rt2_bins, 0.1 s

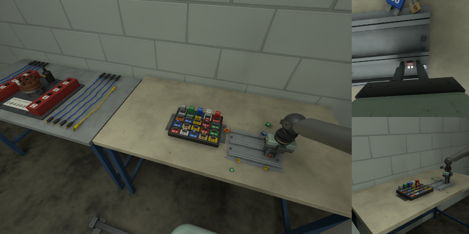R 532 -146 13, 0 -1 -100, -2 -100 1, 31. Base. Camera 10 173 689, 67 20 -71, 28 -96 0

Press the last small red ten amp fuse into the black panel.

0 128 128 127 128 128 128 184 128 128 128
